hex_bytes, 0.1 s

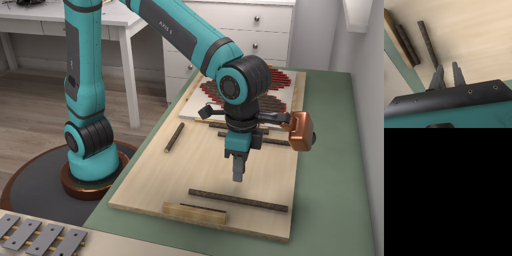R 93 533 672, 0 100 -1, 29 1 96, 22. Camera 603, -1 52 85, 100 2 0

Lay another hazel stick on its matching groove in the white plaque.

7FD7AD829800800800CCC
